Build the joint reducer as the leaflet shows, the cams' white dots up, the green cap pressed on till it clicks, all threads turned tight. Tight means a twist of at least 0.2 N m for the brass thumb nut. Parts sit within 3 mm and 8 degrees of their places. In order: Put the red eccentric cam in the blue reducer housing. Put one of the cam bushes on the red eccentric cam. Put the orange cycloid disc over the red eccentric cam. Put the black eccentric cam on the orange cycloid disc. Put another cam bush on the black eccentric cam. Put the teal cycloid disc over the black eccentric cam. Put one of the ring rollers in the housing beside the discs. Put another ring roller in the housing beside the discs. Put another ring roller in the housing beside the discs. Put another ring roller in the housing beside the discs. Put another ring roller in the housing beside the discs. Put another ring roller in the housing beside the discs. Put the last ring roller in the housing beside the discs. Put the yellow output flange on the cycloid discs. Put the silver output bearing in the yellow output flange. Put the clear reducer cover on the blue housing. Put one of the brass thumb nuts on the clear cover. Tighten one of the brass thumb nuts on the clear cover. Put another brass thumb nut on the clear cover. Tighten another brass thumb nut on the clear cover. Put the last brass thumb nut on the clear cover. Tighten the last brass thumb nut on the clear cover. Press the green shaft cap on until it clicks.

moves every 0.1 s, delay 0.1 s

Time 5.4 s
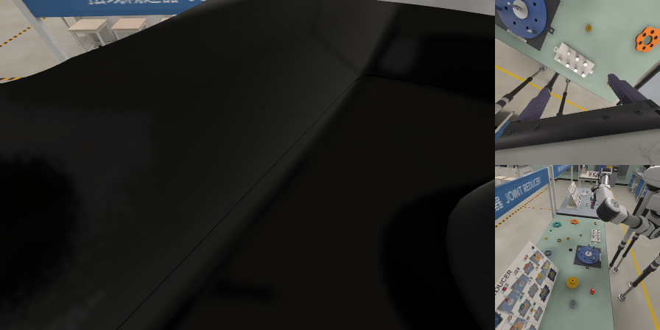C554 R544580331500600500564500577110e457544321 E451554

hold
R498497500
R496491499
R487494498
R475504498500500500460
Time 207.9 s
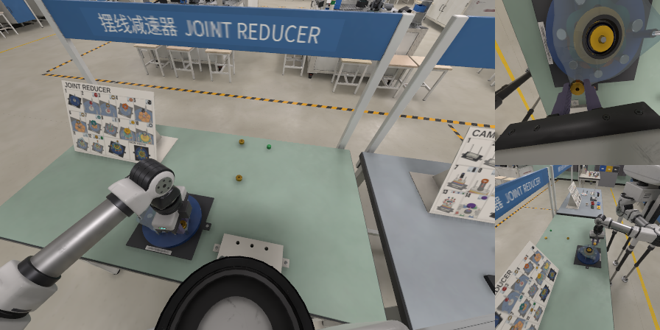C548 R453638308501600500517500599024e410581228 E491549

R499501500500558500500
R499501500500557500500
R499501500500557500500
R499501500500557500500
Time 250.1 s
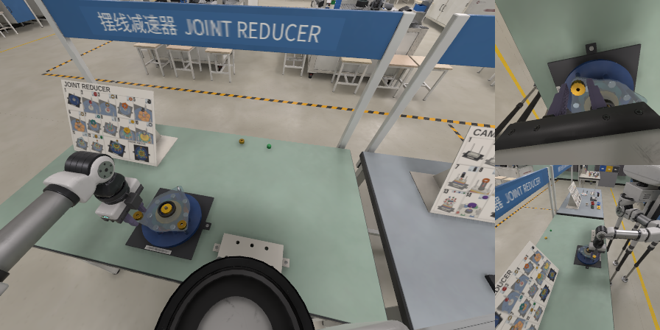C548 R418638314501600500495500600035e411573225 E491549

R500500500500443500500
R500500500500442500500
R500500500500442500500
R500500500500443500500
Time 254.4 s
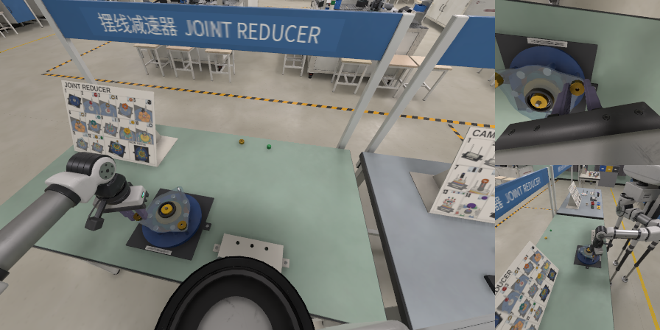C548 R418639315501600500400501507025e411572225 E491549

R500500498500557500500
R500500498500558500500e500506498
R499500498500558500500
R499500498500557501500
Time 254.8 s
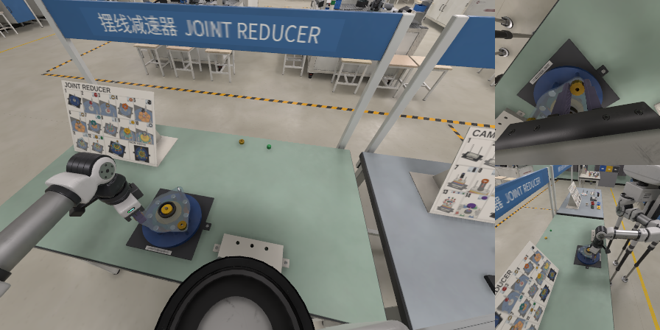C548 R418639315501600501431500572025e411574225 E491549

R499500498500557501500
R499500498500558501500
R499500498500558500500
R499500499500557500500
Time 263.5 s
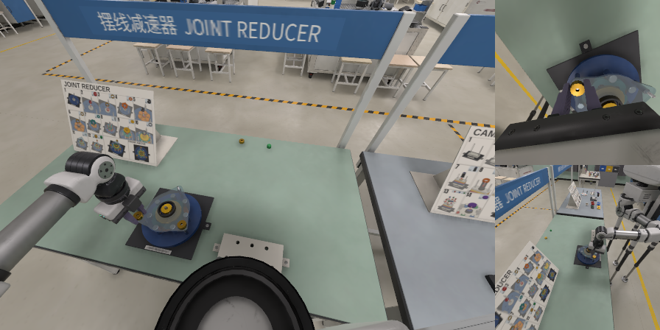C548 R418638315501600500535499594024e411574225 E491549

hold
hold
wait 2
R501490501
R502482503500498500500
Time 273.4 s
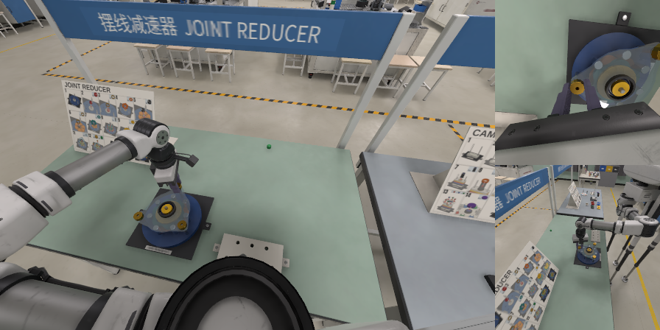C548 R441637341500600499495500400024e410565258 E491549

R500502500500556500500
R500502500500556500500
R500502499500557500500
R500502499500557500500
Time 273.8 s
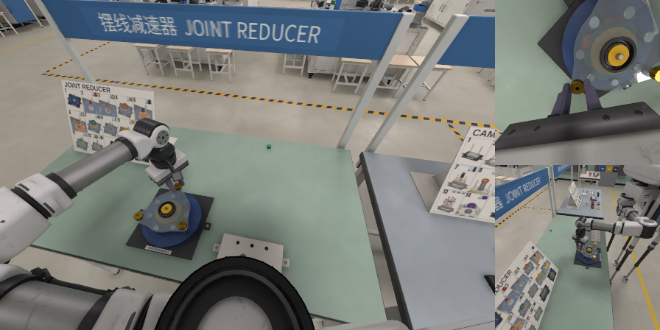C548 R441637341500600500425500434024e409567258 E491549

R500502499500557500500e499509499
R500502499499557500500
R499502499499557500500
R499502499499557500500
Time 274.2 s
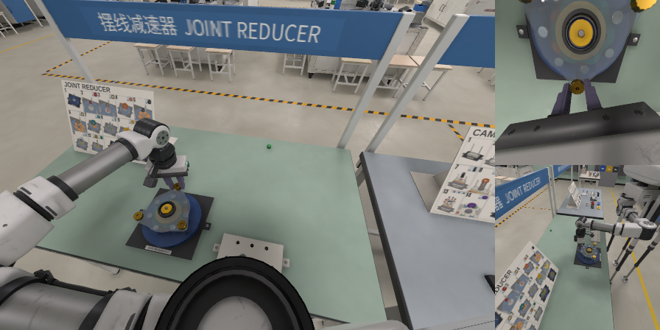C548 R441637341500600500401500511024e409569258 E491549

R499502499500557500500
R499502499500557500500
R499502499500557500500
R498502499499557500500
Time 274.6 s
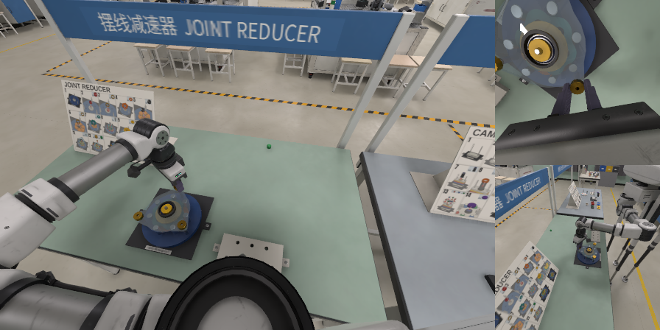C548 R441637341501600500432500573024e409570257 E491549

R498502499499557501500
R498502500500556501500
R499502500500556500500e499508499
R499502500500557500500
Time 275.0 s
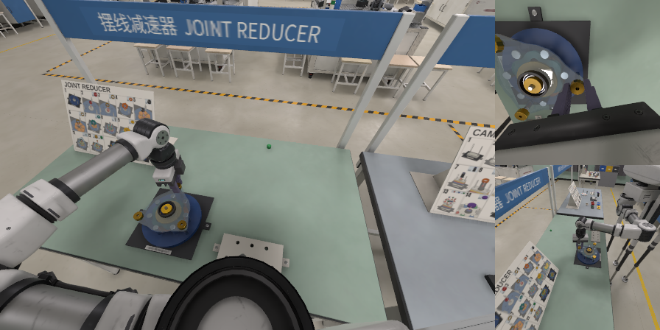C548 R441637341501600500507500600024e409571257 E491549

R499502500500557500500
R499502500500557500500
R499502500500557500500
R499502500500557500500
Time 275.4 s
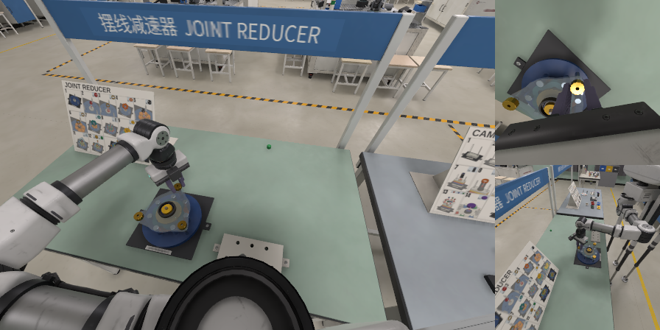C548 R441637341501600500578500563024e409573257 E491549

R499502500500553500511
R499502500500534500500
hold
R499502500500503500500
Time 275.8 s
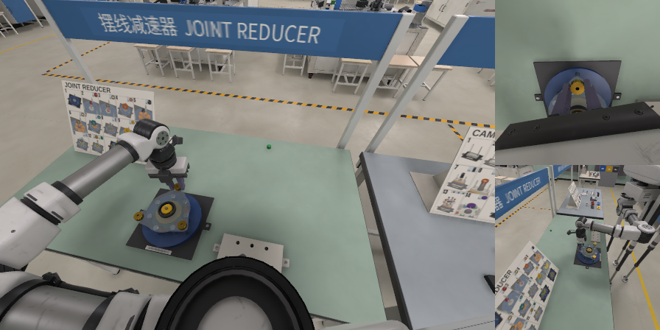C548 R441637341501600499600499498031e409574257 E491549

hold
R500500500
hold
hold
R500500500500477500500
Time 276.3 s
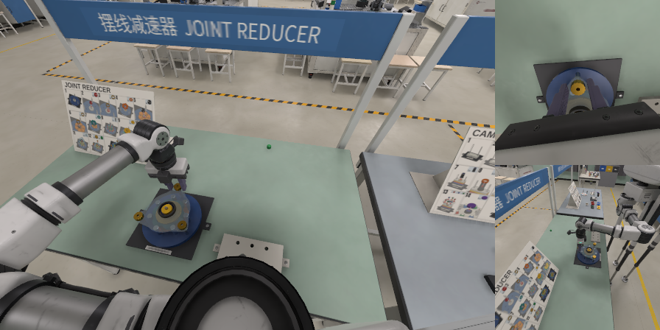C548 R441638341501600499600499497035e409574257 E491549

R500500500500453500500
R500500500500443500500e500501500
R500500500500443500500
R500500500500442500500
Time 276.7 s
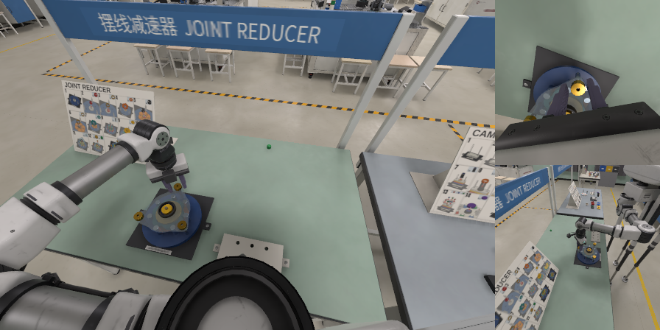C548 R441638341501600500582500557035e409574257 E491549

R500500500500442500500
R500500500500443500500
R500500500500443500500
R500500500500442500500
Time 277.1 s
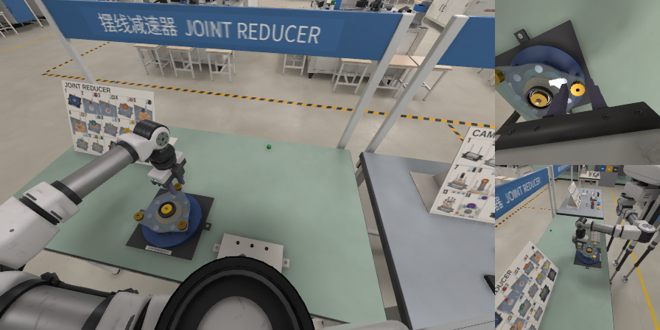C548 R441638341501600500523500597035e409573257 E491549

R500500500500442500500e500498499
R500500500500443500500
R500500500500443500500
R500500500500442500500
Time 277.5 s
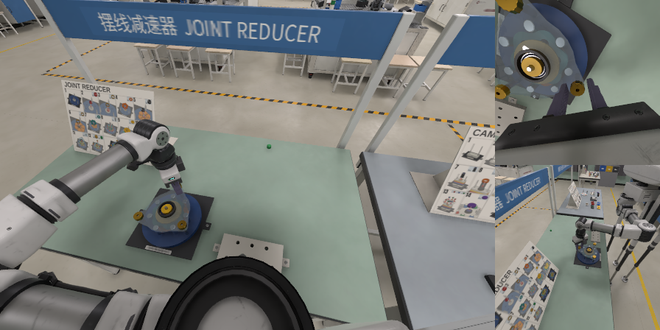C548 R441637341501600500444501583035e409571257 E491549

R500500500500442500500e500499500
R500500500500443500500
R500500500500443500500
R500500500500442500500
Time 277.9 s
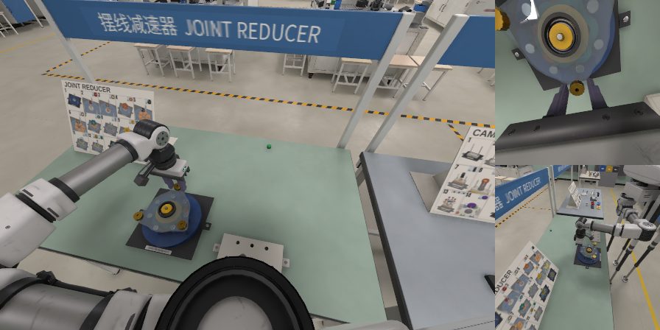C548 R441638341501600500401501513035e409570257 E491549

R500500500500442500500
R500500500500443500500
R500500500500443500500e501497502
R500500500500443500500
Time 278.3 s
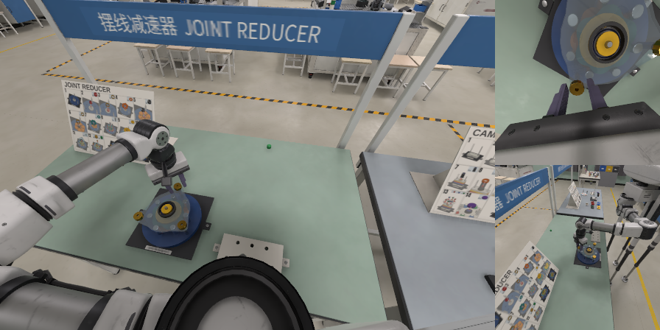C548 R441638341501600500424500435035e409567258 E491549

R500500500500442500500
R500500500500442500500
R500500500500443500500
R500500500499443500500e501496502
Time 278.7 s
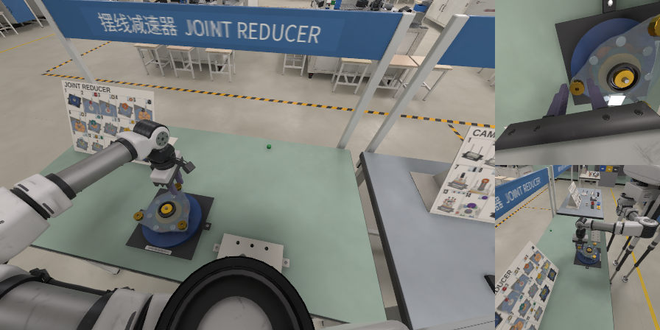C548 R441638341501600500507500400035e410564258 E491549

R500500500499446500500
R500500500500465500500
hold
hold
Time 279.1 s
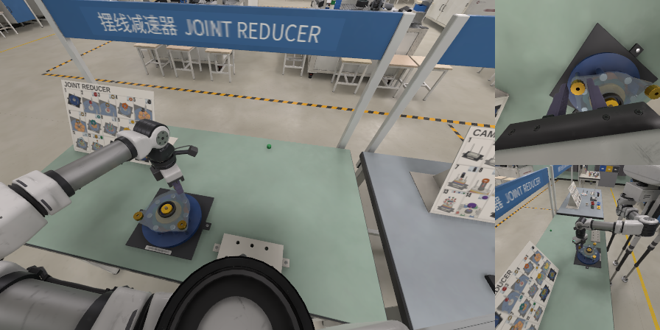C548 R441638341501600500564499423035e410563258 E491549

R500500500500500500465
hold
hold
hold
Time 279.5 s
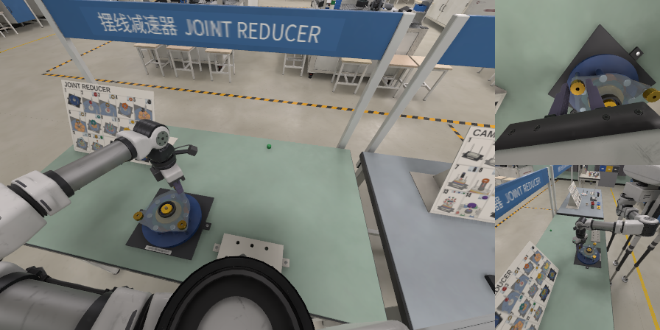C548 R441638341501600500564499423026e410563258 E491549

hold
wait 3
R500500501500524500500
R500500501500547500500
R500500501500557500500
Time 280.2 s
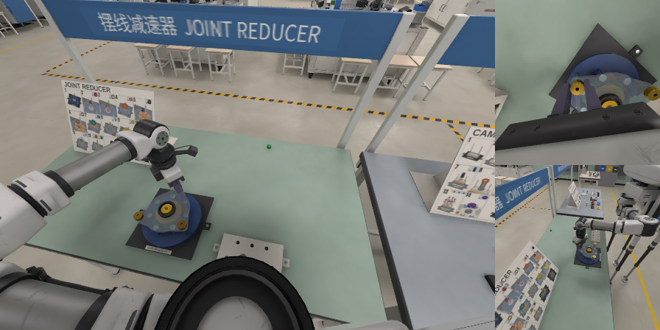C548 R441638341501600499554499416025e410563258 E491549

R500500500500557500500
R500500500500557500500
R500500500500558500500
R500500500500558500500e499508500
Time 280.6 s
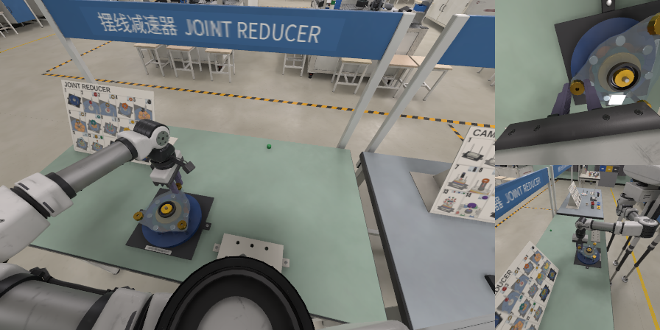C548 R441638341500600499475500403025e410565258 E491549

R500500500500557500500
R500500499500557500500
R500500499500558500500
R500500499500558500500
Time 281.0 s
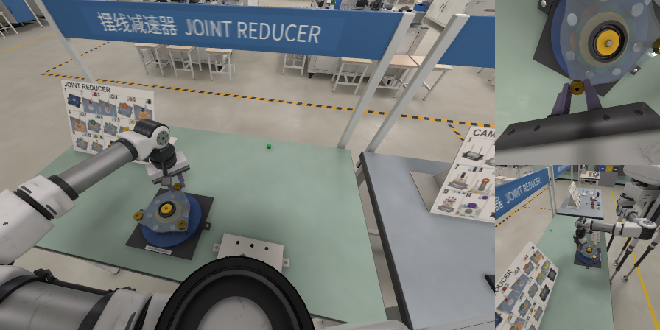C548 R441637341500600500407500463025e409568258 E491549

R500500499500557500500
R499500499500557500500
R499500499500558500500
R499500499500558500500
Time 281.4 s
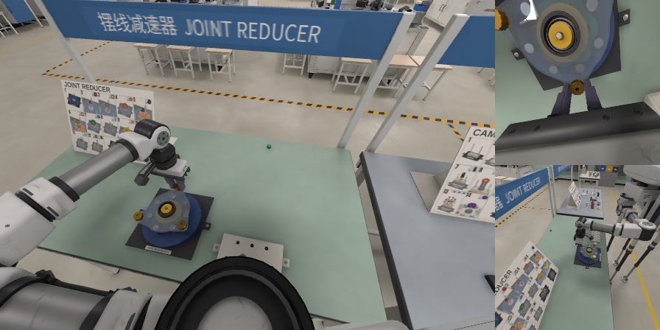C548 R441638341500600500410500544025e409570258 E491549

R499500499500557500500e499507498
R498500499500557500500
R498500499500557500500
R498500499500558500500
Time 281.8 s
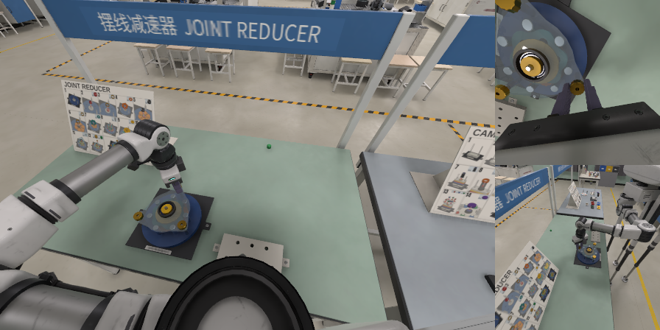C548 R441638341501600500473500596025e409572257 E491549

R498500500500558501500
R498500500500557501500
R498500500500557500500
R498500500500557500500
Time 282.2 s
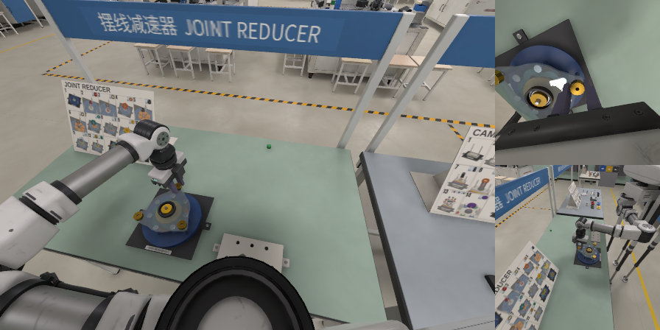C548 R441638341501600500544500590025e409573257 E491549

R498500500500557501500
R498500501500558500500
R499500501500554500510
R499500501501534500500
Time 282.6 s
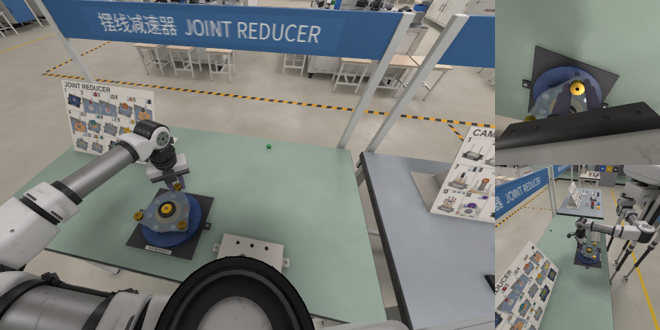C548 R441638341501600499599499517025e409573258 E491549

R499500501501513500500
hold
hold
hold
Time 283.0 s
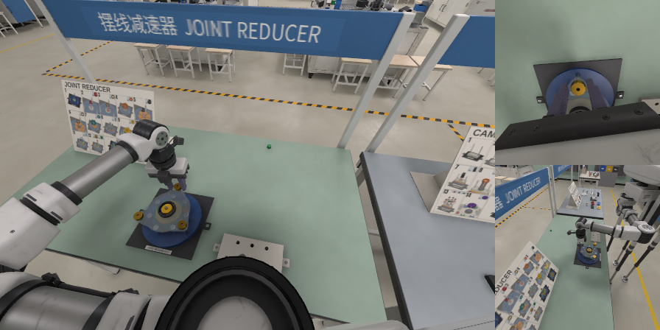C548 R441638341501600500600499497035e409574257 E491549

R500500500500477500500e500501500
R500500500500453500500
R500500500500443500500
R500500500500443500500e500500500
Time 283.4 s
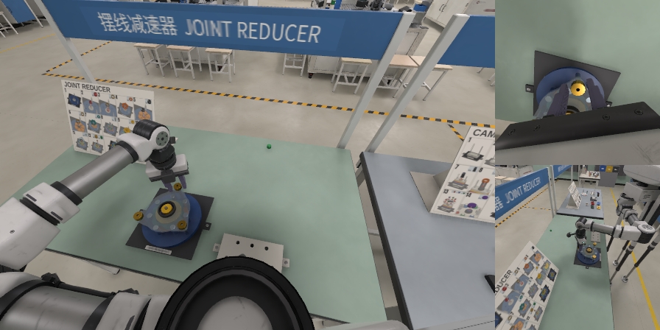C548 R441638341501600500588499548035e409573257 E491549

R500500500500443500500
R500501500500442500500
R500500500500442500500
R500500500500442500500
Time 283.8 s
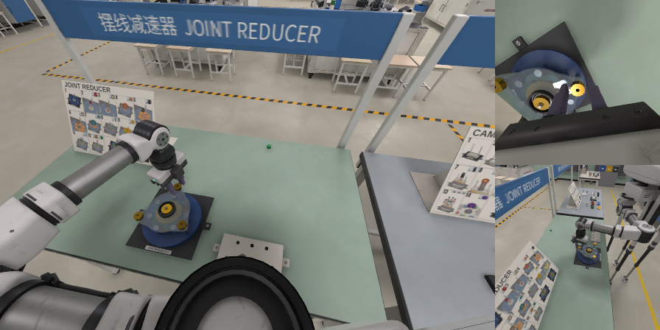C548 R441638341500600500523500597035e409573257 E491549

R500500500500443500500
R500500500500443500500
R500500500500443500500e500500500
R500500500500442500500
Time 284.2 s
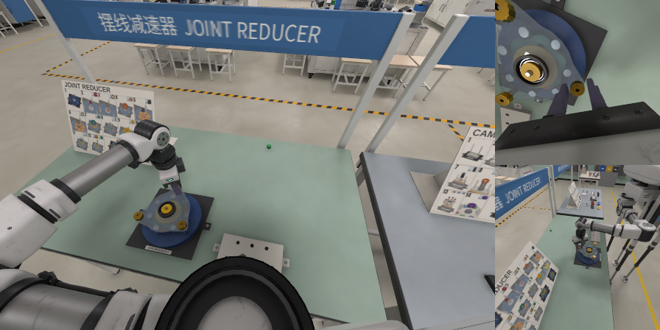C548 R441638341500600500444500583035e409571258 E491549

R500500500500442500500
R500500500500442500500
R500500500500443500500
R500500500500443500500
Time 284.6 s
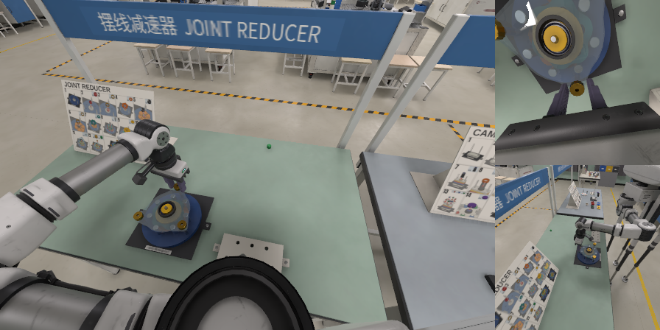C548 R441638341500600499401500513035e409569258 E491549

R500500500500443500500e500499500
R500500500500442500500
R500500500500442500500
R500500500500443500500
